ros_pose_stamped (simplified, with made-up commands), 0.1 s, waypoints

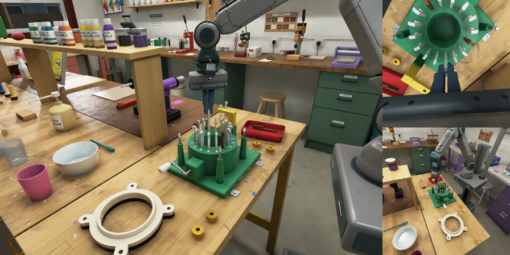R 558 18 1041, -1 0 -100, 85 53 -1, 4. Camera 316 643 1312, 39 -80 -44, -91 -42 -4
pose: {position: {x: 0.5575, y: 0.0177, z: 1.0409}, orientation: {x: -0.485, y: -0.875, z: 0.003, w: 0.002}}
gripper: {position: 0.0040}

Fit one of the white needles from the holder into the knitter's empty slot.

pose: {position: {x: 0.5575, y: 0.0179, z: 1.0215}, orientation: {x: -0.484, y: -0.875, z: 0.003, w: 0.002}}
gripper: {position: 0.0000}
